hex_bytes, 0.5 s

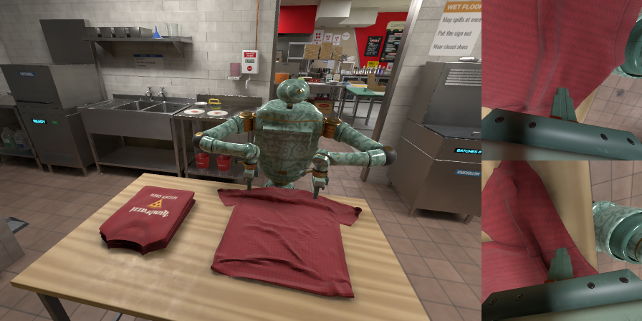R 58 634 984, 1 100 0, 19 0 98, 0. L 389 635 914, 1 100 -1, 19 1 98, 0. Base. Camera 1467, 1 43 90, 100 -2 0

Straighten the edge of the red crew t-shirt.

7FD7FC8D5800800800FED80180B8D9800800800FF5800800800
